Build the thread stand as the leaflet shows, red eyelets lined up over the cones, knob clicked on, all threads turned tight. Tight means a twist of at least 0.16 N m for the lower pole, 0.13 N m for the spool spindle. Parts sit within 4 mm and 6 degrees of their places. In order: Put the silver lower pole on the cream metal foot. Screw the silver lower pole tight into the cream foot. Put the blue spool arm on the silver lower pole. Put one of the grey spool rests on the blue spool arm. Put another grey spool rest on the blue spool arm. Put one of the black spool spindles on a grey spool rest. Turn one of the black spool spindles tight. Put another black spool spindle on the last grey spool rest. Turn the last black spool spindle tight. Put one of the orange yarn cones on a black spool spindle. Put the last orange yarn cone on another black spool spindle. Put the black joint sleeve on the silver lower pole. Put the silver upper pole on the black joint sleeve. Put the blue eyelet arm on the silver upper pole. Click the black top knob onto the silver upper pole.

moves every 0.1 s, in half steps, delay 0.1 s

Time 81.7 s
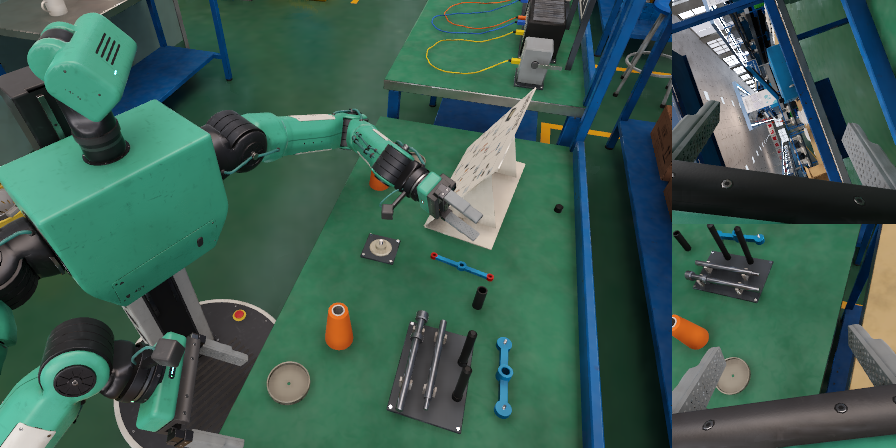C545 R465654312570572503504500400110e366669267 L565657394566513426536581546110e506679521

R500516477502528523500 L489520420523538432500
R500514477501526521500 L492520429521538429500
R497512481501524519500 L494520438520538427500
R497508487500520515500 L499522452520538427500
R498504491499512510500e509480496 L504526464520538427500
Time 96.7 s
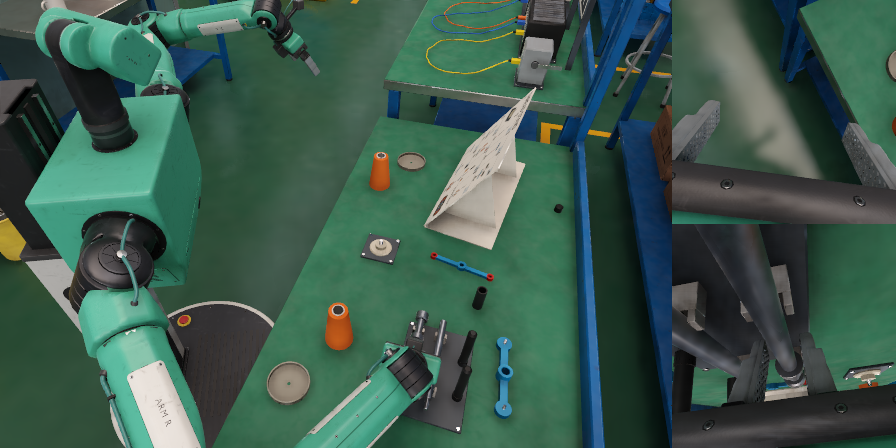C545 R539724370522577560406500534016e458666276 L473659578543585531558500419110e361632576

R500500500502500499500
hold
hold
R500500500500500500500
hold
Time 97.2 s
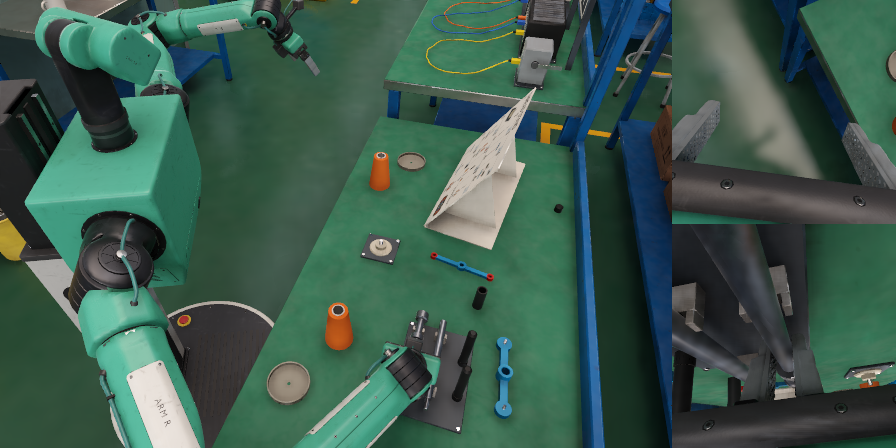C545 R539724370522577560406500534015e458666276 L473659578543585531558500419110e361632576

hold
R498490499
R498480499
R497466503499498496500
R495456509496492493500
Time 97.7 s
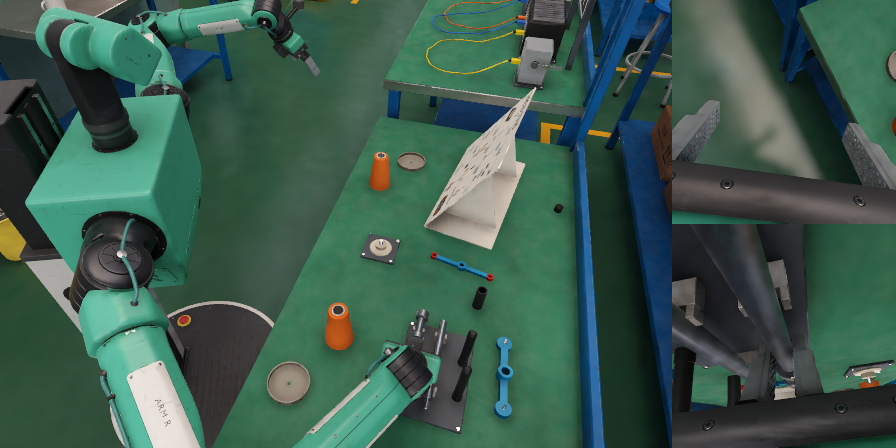C545 R539722370522577560406500534015e458665276 L474659578542585531558500419110e361632576

R490450520494484486500
R487454534489476478500
R482464549486466469500
R478476558481458462500e530494519
R477480562480456459500
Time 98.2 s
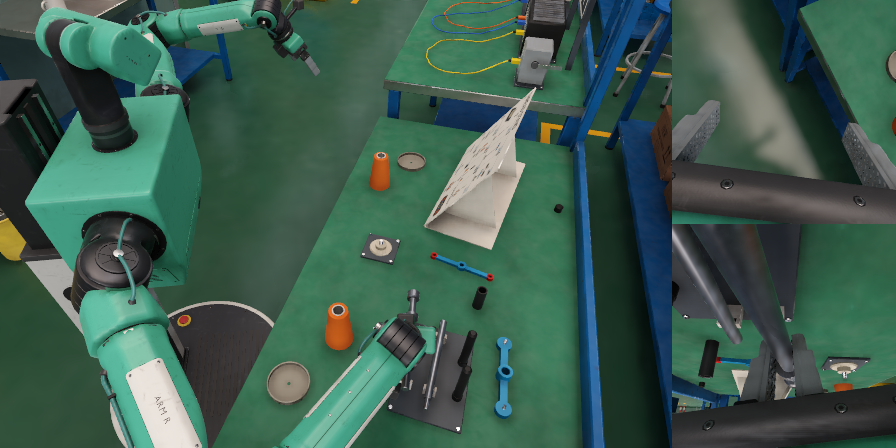C545 R536711379524578558403522511015e463663278 L473659578543585531558500419110e361632576

R477478562480456459500
R477478562480456459500
R477480562480456459500
R477480562480456459500
R476478564480454459500
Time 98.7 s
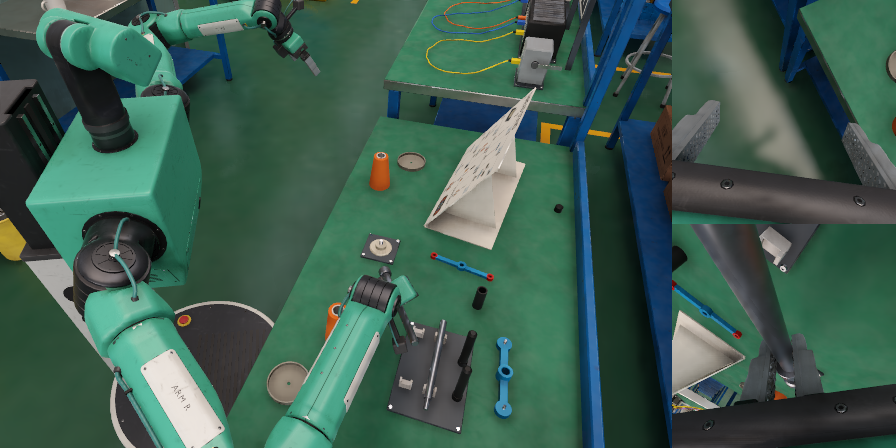C545 R530706397531579553423554466015e472663285 L473659578543585531558500419110e361632576

R476478564480454459500e543492541
R476478564480456459500e544490545
R476478564480456459500e543490547
R476478564480456459500
R476478564480454459500
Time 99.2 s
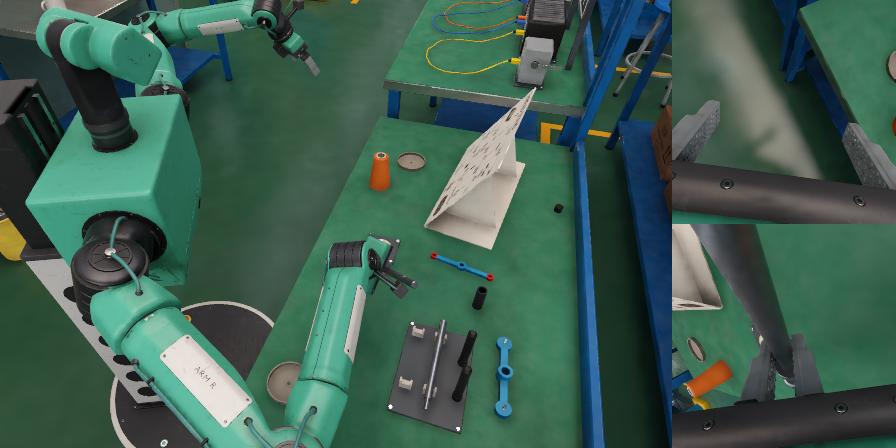C545 R524701415539576552469564429015e484661297 L473659578543585531558500419110e361632576

R476478564480454459500
R476478564480456459500e541482557
R474478564480456459500e540474559
R474478564480454459500e537474556
R476478564480454459500e534474557
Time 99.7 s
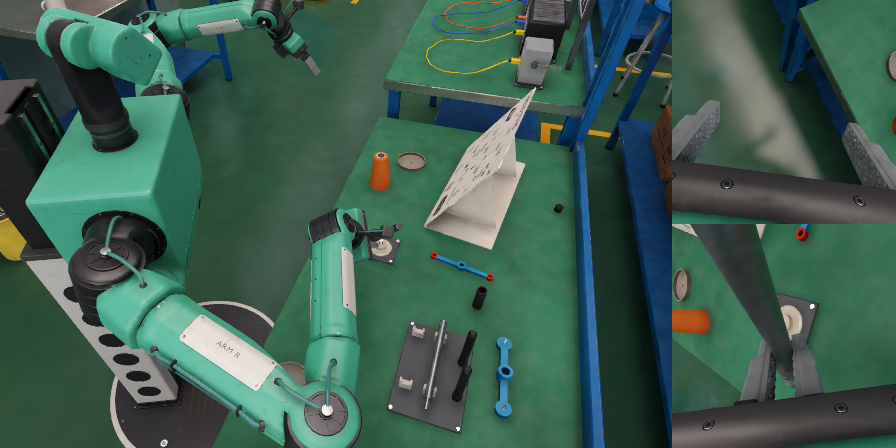C545 R518696433544571555525549416015e494656312 L473659578542585531558500419110e361632576

R476476564480456459500e534468559
R474478564480456459500e531464560
R475482562481458462500
R478484556483462464500
R482494543487468472500
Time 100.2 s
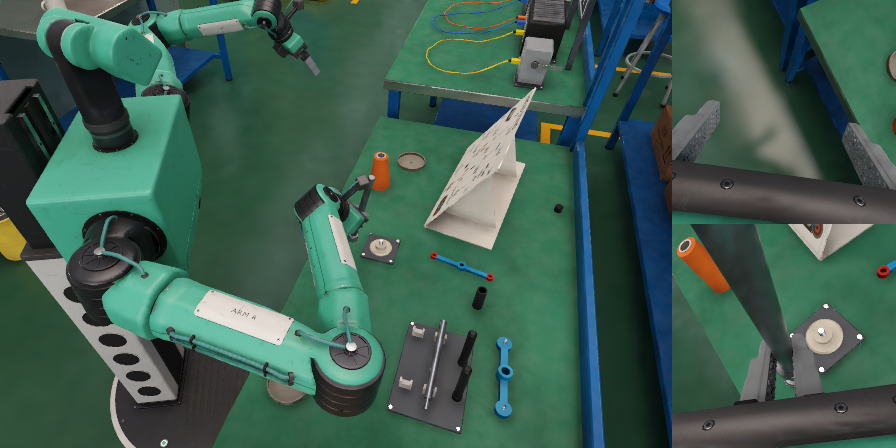C545 R512691451546565560570515430015e502648328 L473659578543585531558500419110e361632576

R486500529491476481500
R491504516495488488500
R494506507497496495500
hold
hold
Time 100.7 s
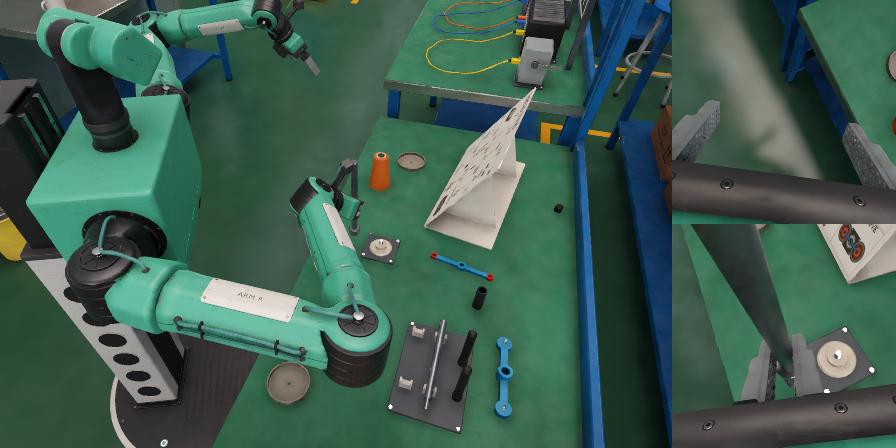C545 R510692457546564562580500441015e504647333 L473659578543585531558500419110e361632576

hold
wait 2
R497498495
Re500494500
hold
hold
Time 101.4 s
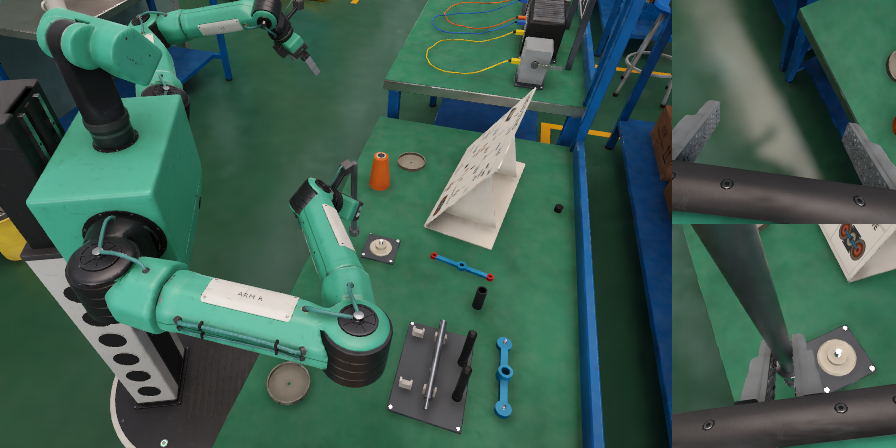C545 R510692456546564562580500440015e504646332 L473659578543585531558500419110e361632576

R505496497
R514498495
R524500494
R531500492
R538500490e497490489
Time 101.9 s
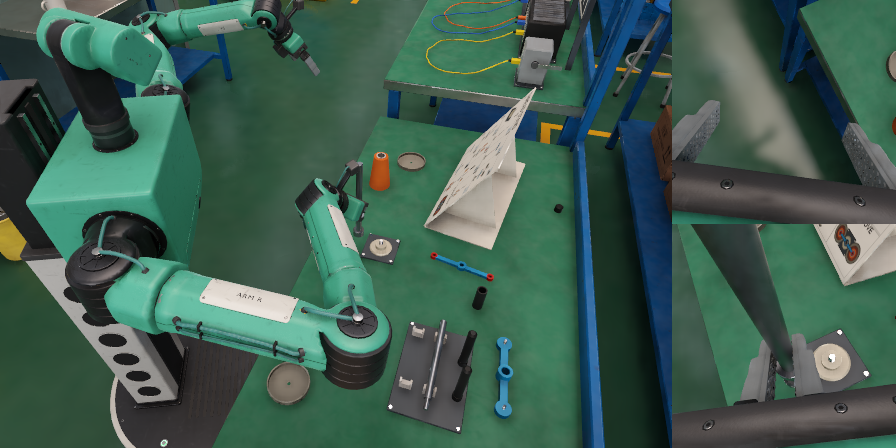C545 R515693456546564562580500441015e503646331 L473659578543585531558500419110e361632576

R540500490
R540500490
R538502490
R534504491
R525504492
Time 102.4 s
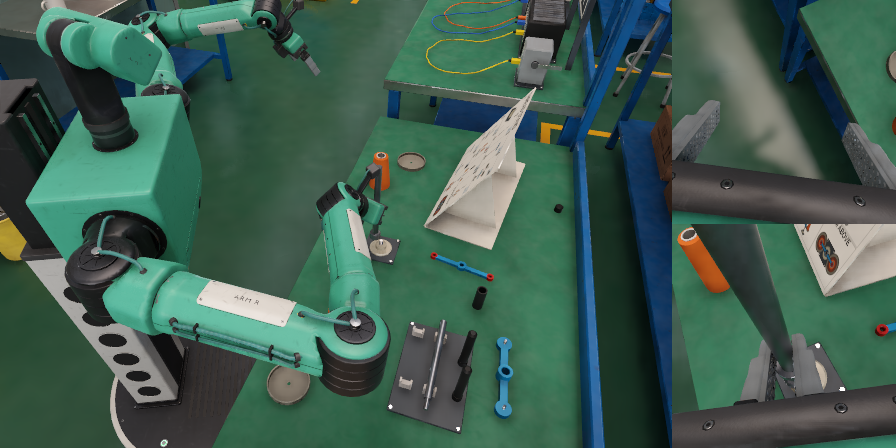C545 R526694454546564562580500441015e502645328 L473659578543585531558500419110e361632576

R514504494
R507504496
R501502498
hold
hold
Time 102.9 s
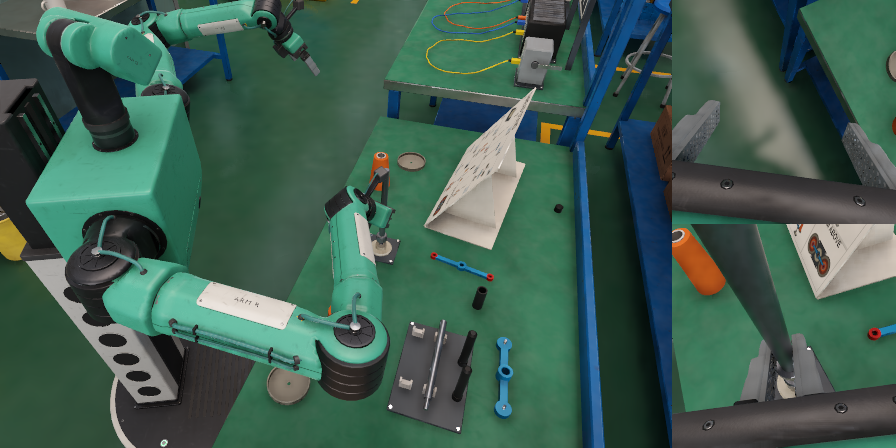C545 R528695453546564562580500440015e502646327 L473659578543585531558500419110e361632576

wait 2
R499498498502498499500
R499502498e499500496
R497504497
R497504497
R499508498
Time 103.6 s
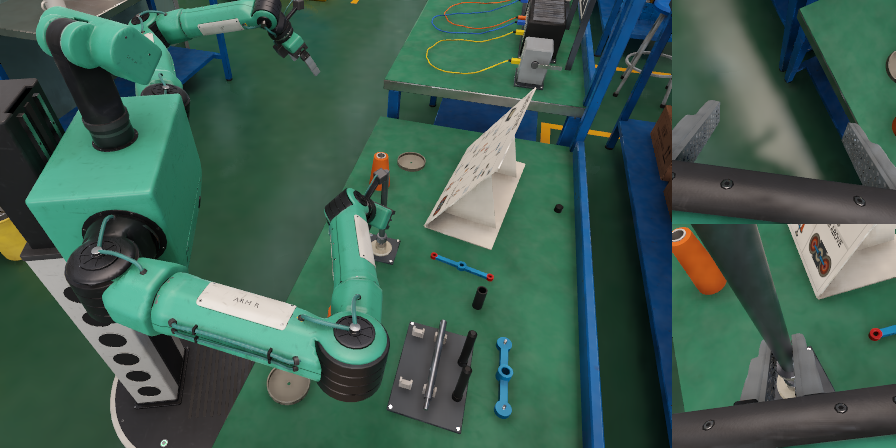C545 R528696453545563563581501441015e502646327 L473659578543585531558500419110e361631576

R499508498
R498508499
R498506499
R498508499
R498508499
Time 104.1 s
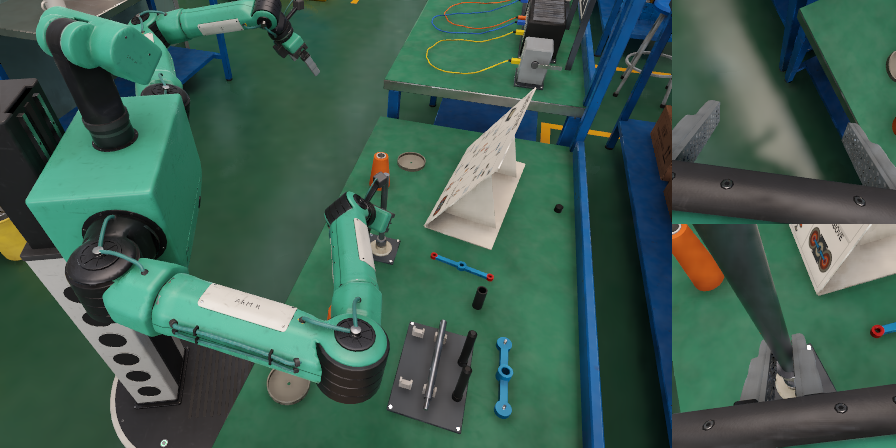C545 R528698453546563563581500441015e502648327 L473659578543585531558500419110e361631576

R498512499
R498498499
hold
hold
hold
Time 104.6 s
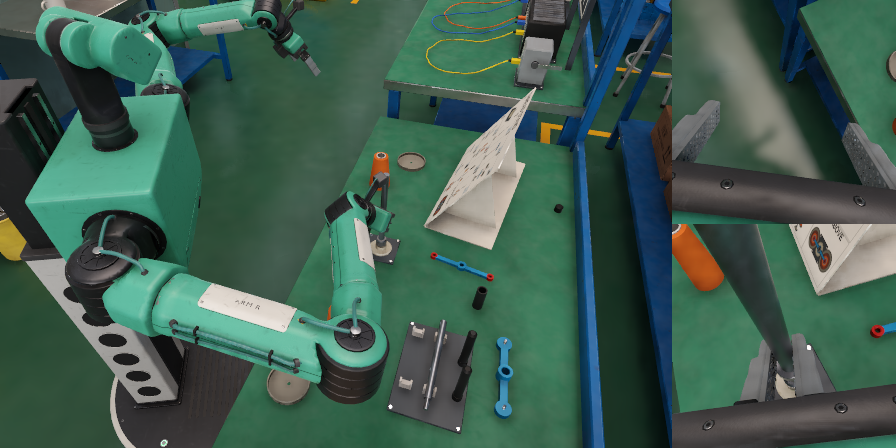C545 R528698453546563563581500441015e502648327 L474659578542585531558500419110e361631576

hold
hold
R498498499502500501525
hold
hold
hold
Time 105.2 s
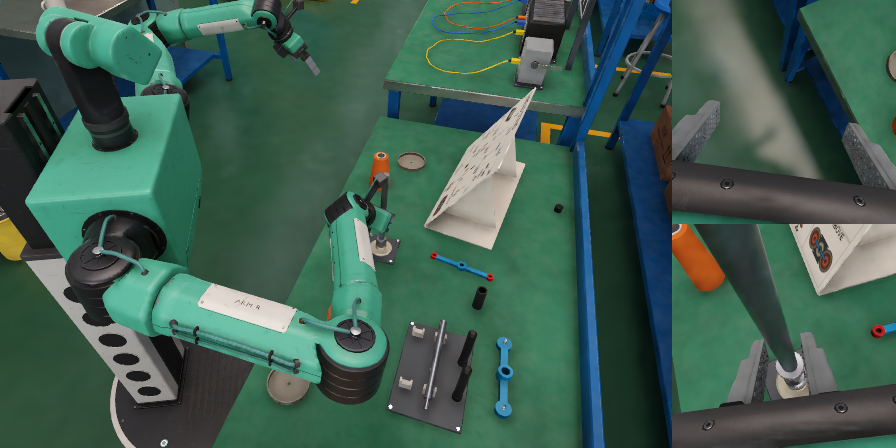C545 R528698453545563563581501441040e502648327 L473659578543585531558500419110e361631576

hold
R499494498
R499486498498500501500
R499476498495500503500
R498460499490500506500
R501442498485500510500e506422522
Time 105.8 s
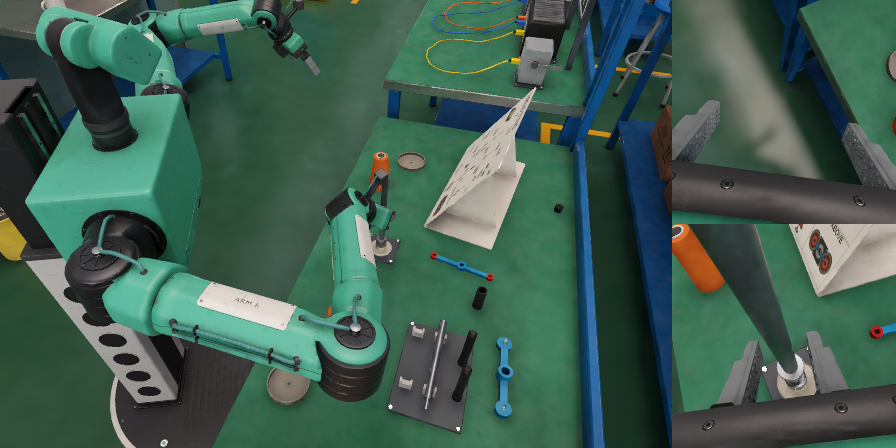C545 R528695453544565562581501441040e502643328 L473659578543585531558500419110e361631576

R501430496477500515500e504404530
R499424496472498517500e500402537
R497428497472494517500e496414536
R497442497473490515500e498440539
R497462495472486513500e500462537
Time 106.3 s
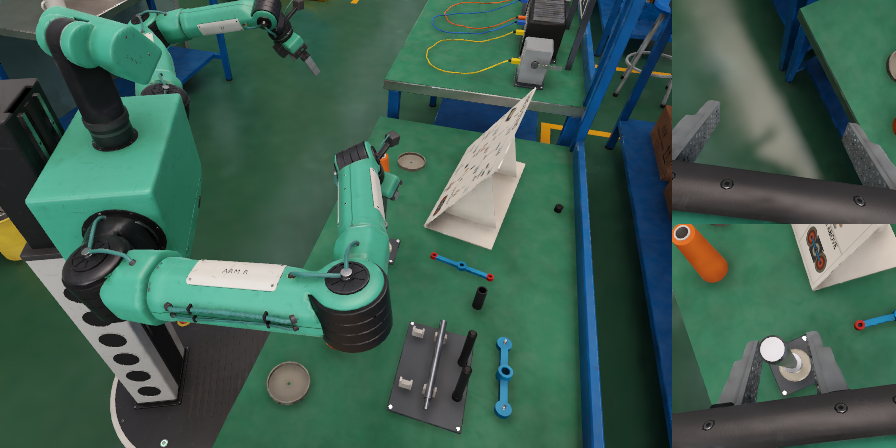C545 R528677453533582546582499443040e502620336 L473659578543585531558500419110e361631576

R495480496472482513500e502476538
R495492495474480512500
R495498495475478510500
R495498495475476510500
R495498495475476510500
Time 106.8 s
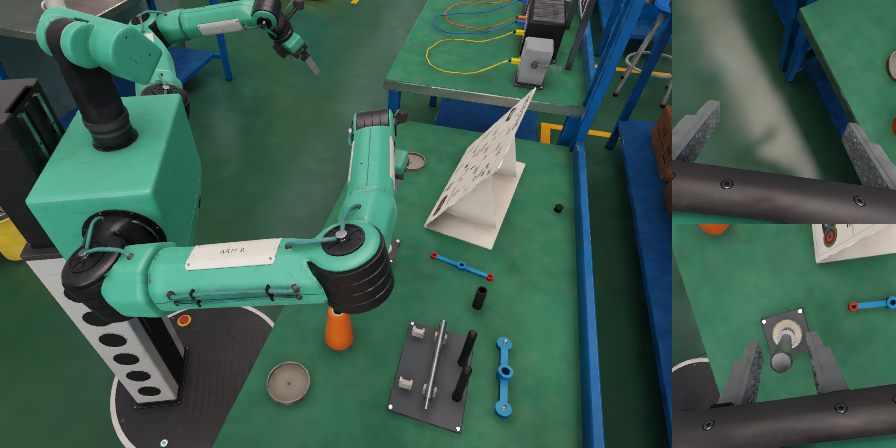C545 R527673452516595529592497460040e503616346 L473659578543585531558500419110e361631576

R495498495475476510500
R495496495475476510500
R498496493477480508500
R498498493479482507500
R497498495482486505500
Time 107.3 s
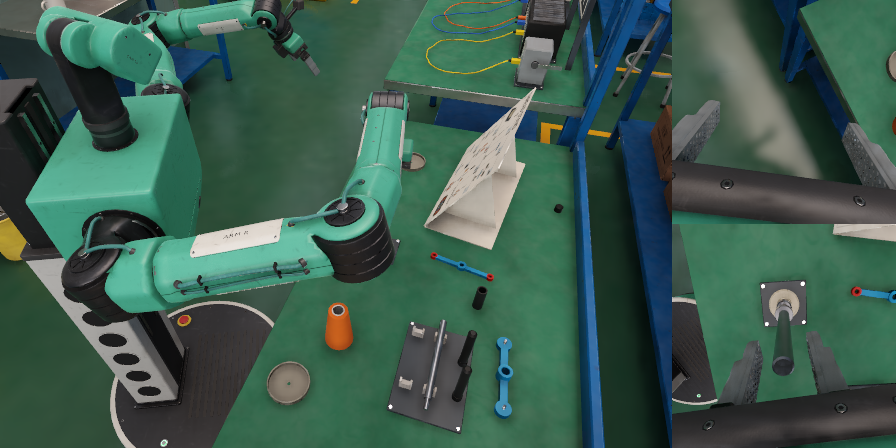C545 R527673451503600508598499481040e503614357 L473659578543585531558500419110e361631576

R499498496488490505500
R499498496493494502500
hold
hold
R496496499500500500488
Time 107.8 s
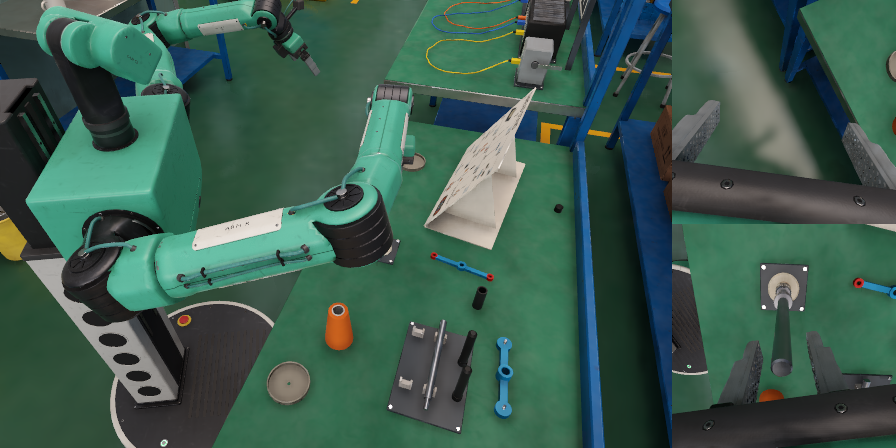C545 R527673451500600500599500488040e503614361 L473659578543585531558500419110e361631576

R496494501500500500472
hold
R498496499500508500500
R498496499500546500500
R498496499501586498500
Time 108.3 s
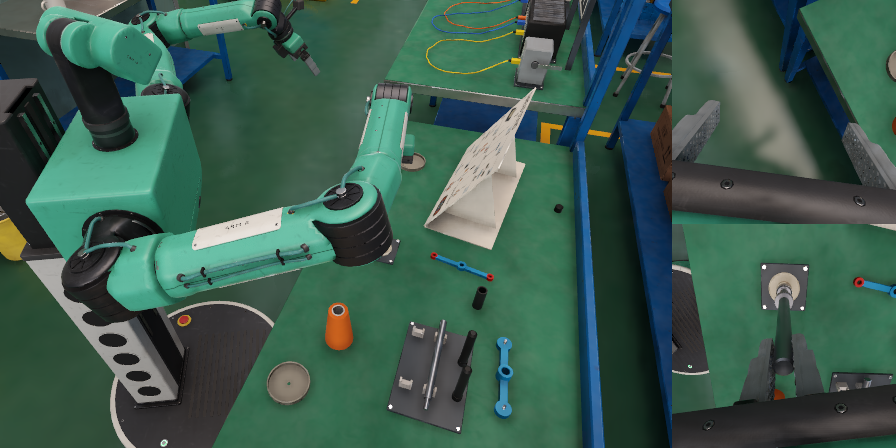C545 R526672451500600500598500482016e503613361 L473659578543585531558500419110e361631576

R498496499501604498500
R498496499501608498500e492474508
R499496498499610498500
R499496498499604498500
R501496498498578499500
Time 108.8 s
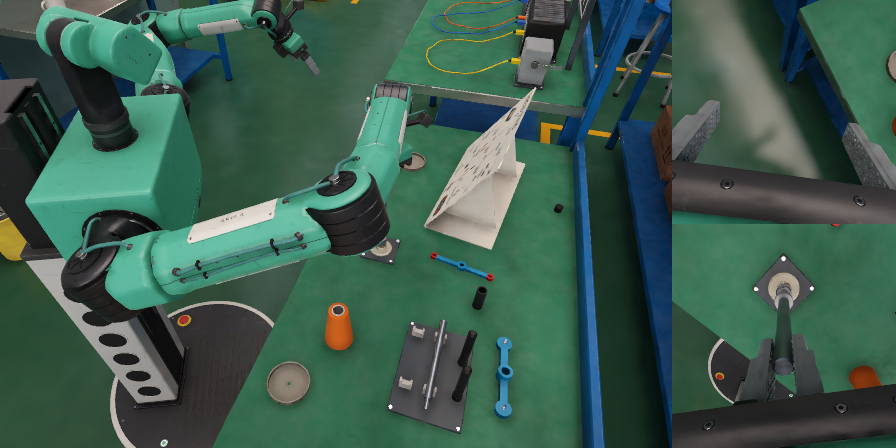C545 R526672451500600500540501408016e501607362 L473659578543585531558500419110e361631576

R499498498500480500500
hold
hold
hold
hold
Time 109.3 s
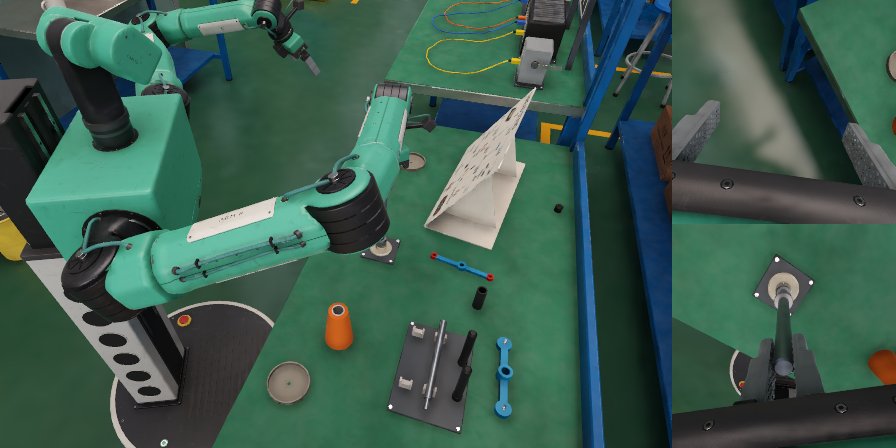C545 R526672451500600500540500408016e501608362 L473659578543585531558500419110e361631576

R499498498500540500500
R499498498500580500500
R499498498500596500500
R499498498498598499500e489472511
R499498498498598499500
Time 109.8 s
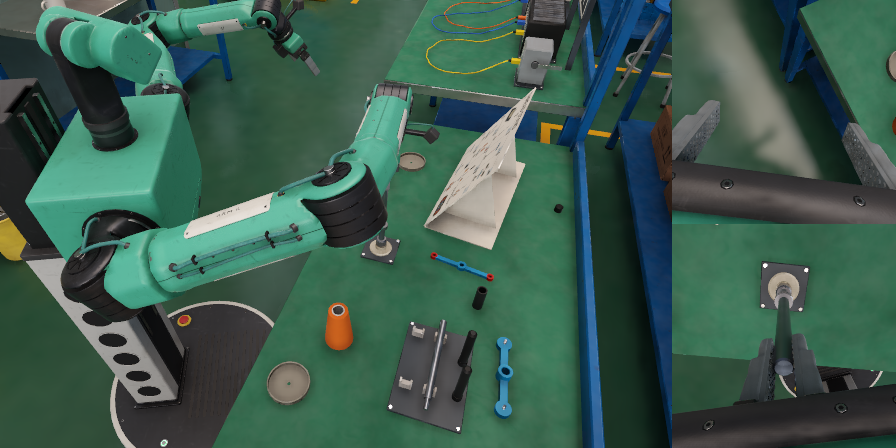C545 R526672451499600501476501403016e500604363 L473659578543585531558500419110e361631576

R499498498498598499500
R497498495498598499500
R497498495498598499500
R497498495496596499500
R497498495496590499500
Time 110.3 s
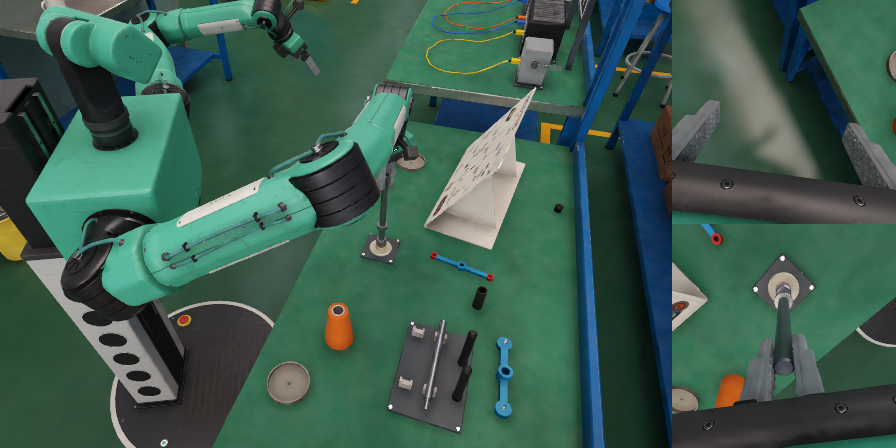C545 R526672452500600501408501460016e497597365 L473659578543585531558500419110e361631576

R497498495498558501500
hold
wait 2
R499498498500500500500
hold
hold
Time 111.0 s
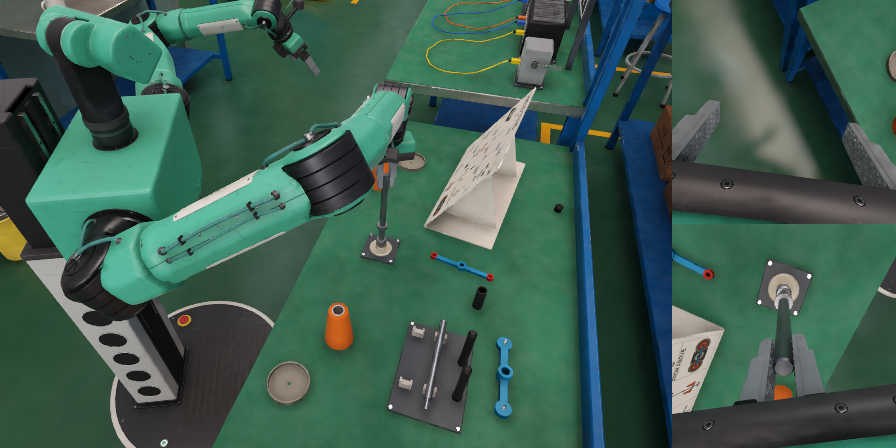C545 R526672452500600501401500485016e495595366 L473659578543585531558500419110e361631576

hold
R499498498500500500500
hold
hold
hold
R499498498500500500510
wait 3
R497498497500488500500
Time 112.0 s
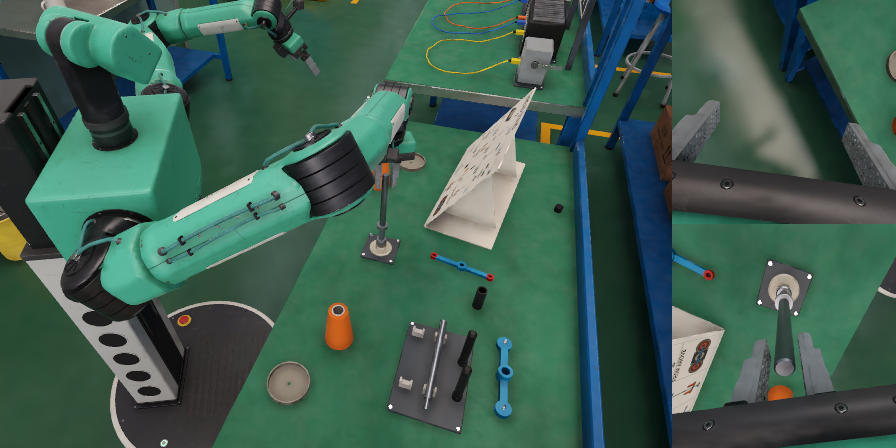C545 R526672452500600501401500485026e496595366 L473659578543585531558500419110e361631576

R497498497500448500500
R497498497500410500500
R497498495500392500500
R497498497500388500500
R499498498500388500500
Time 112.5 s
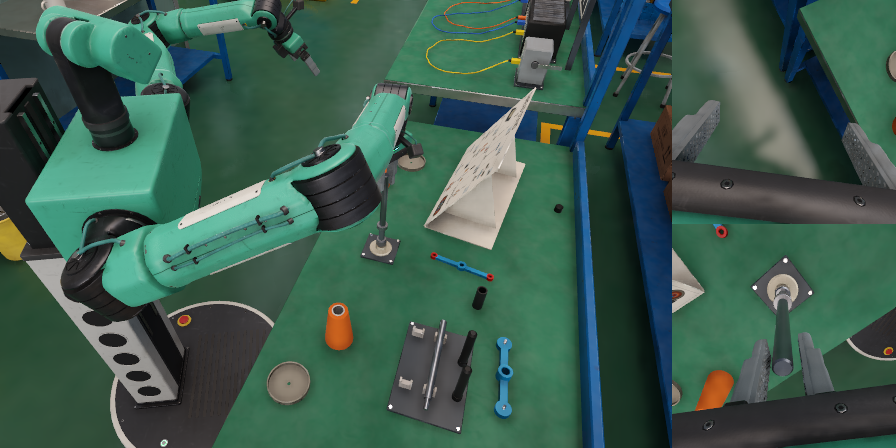C545 R526672451500600500440500420026e499601364 L473659578543585531558500419110e361631576

R498498499502388501500
R498498499502388501500
R499498498500390500500
R499500498500390500500
R499498498500388500500e506520500
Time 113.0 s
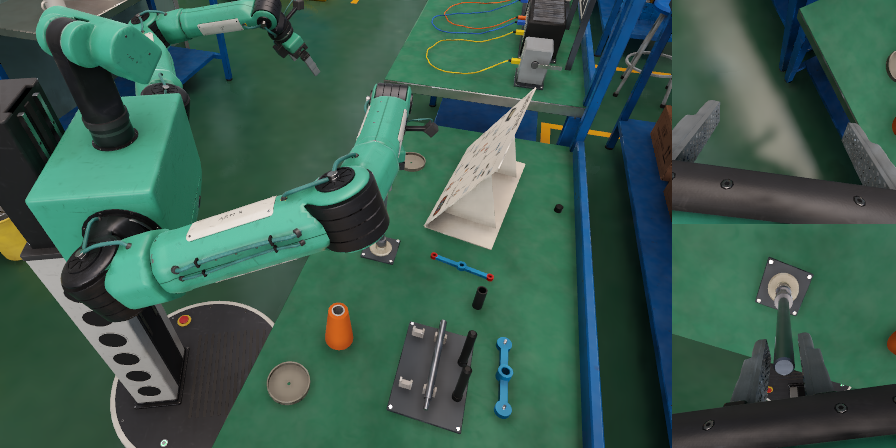C545 R526672451500600500539500408026e502609362 L473659578543585531558500419110e360631576

R499498498502388501500
R499498498502390501500
R499498498502390501500
R498498499500388500500
R498498499500388500500
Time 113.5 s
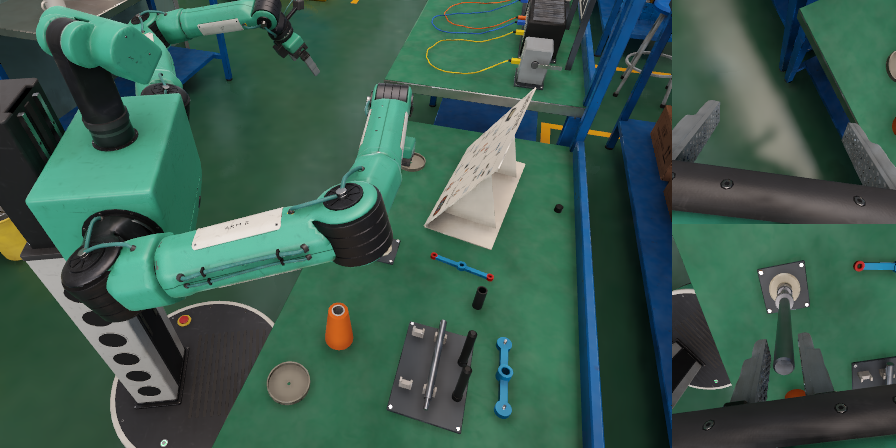C545 R526672451500600500599500487026e504615361 L473659578543585531558500419110e361631576

R496498499500388500500
R499498498500390500500e503514503
R499498498502390501500
R499498498502388501500
R499500498500388500500
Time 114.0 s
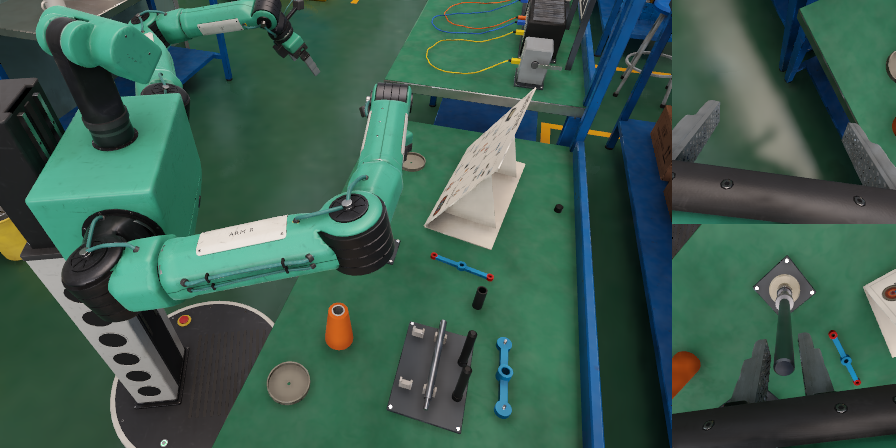C545 R526672451500600501562500579026e505620360 L473659578543585531558500419110e360631576

R496498499500388500500
R498498499500390500500
R499498498500388500500
R499498498500388500500e501510502
R499498498500388500500
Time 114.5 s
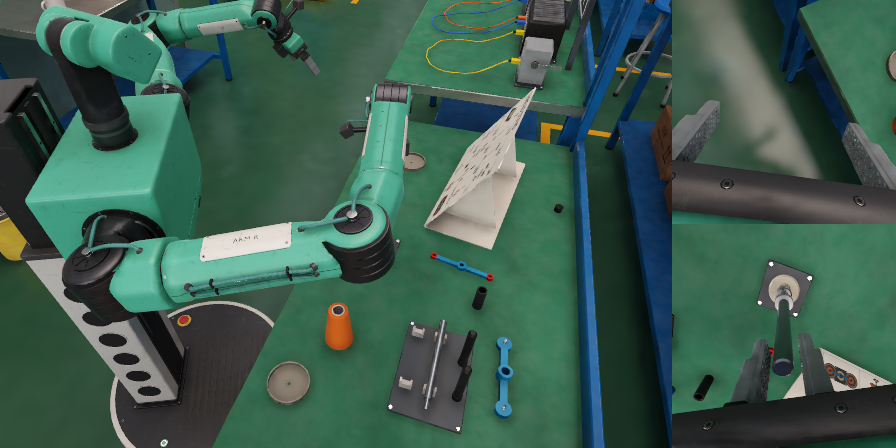C545 R526672451500600500463500593026e506623361 L473659578543585531558500419110e360631576

R499498498500400500500
R497498497500440500500
hold
hold
R498498499500500500487
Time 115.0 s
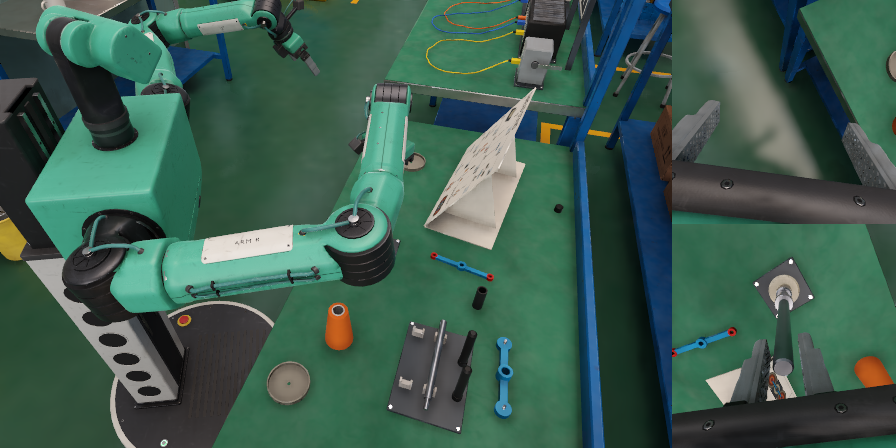C545 R526672451500600500424500565026e506625361 L473659578543585531558500419110e360631576

hold
hold
hold
hold
R498498499502528501496
R498498499502574501500
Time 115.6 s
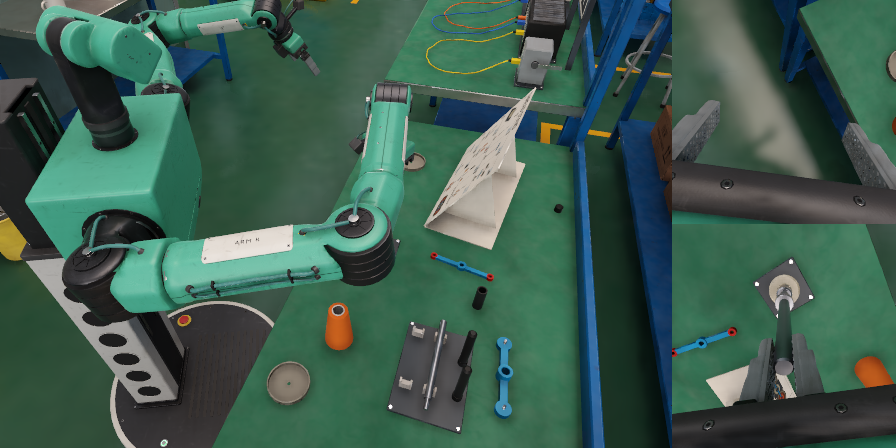C545 R526672451500600500430500571016e506625361 L473659578543585531558500419110e360631576

R498498499500602500500
R497498497500610500500e498486501
R497498497500610500500
R499498498500610500500
R499498498500610500500
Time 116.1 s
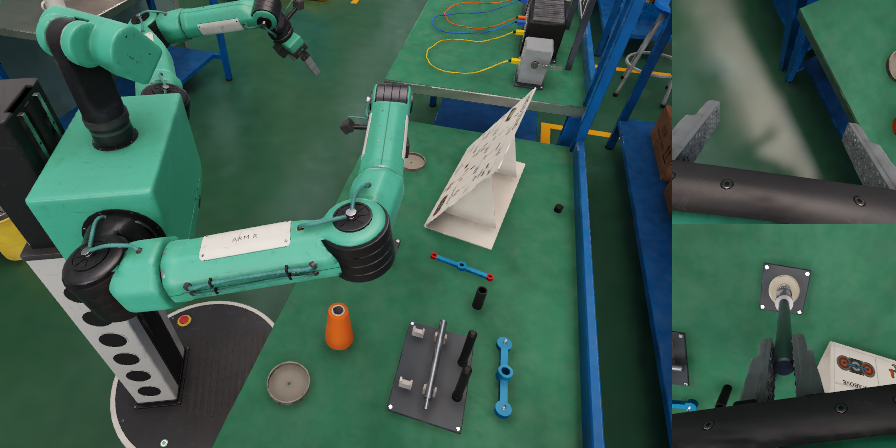C545 R526672451500600501521499598016e505622360 L473659578543585531558500419110e360631576

R497498497498610499500
R497498497498610499500e496482507
R499498498498612499500
R497498497498612499500
R497498497498610499500
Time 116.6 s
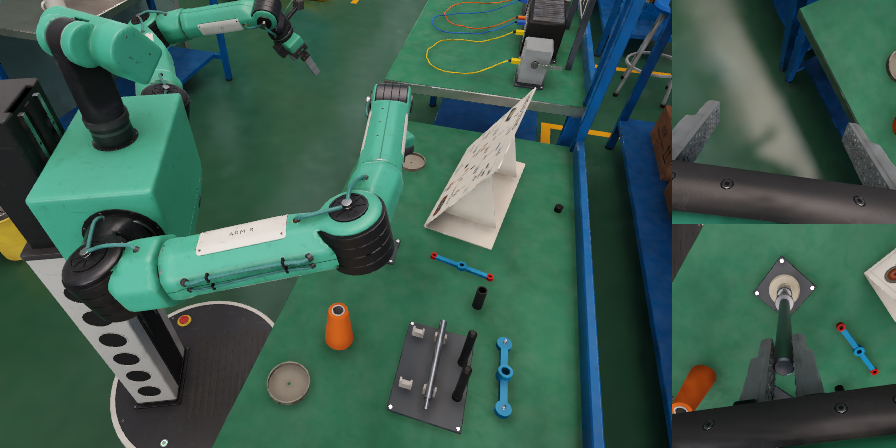C545 R526672451500600501595500532016e504617361 L473659578543585531558500419110e360631576

R497498497500610500500e494476507
R497498497500610500500
R497498497498610499500
R497498497498610499500
R497498497498610499500
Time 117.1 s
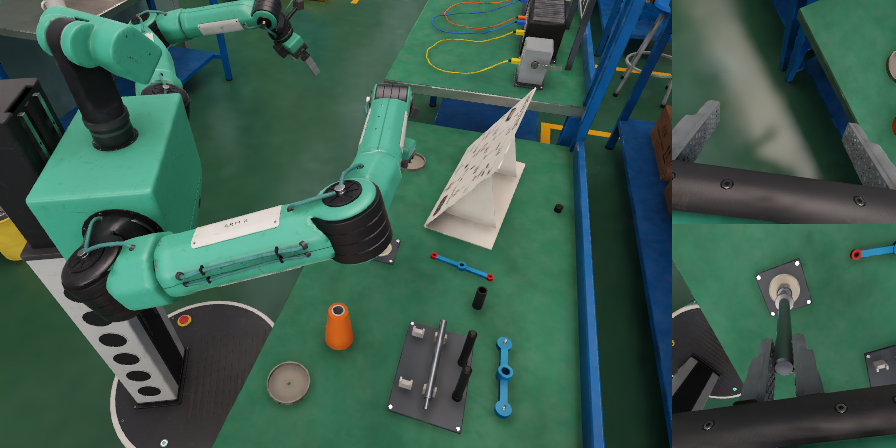C545 R526672451500600501576500435016e503612361 L473659578543585531558500419110e360631576

R497498497500610500500
R497498497500612500500
R497498497498612499500e491474512
R497500497498610499500
R497500497498610499500
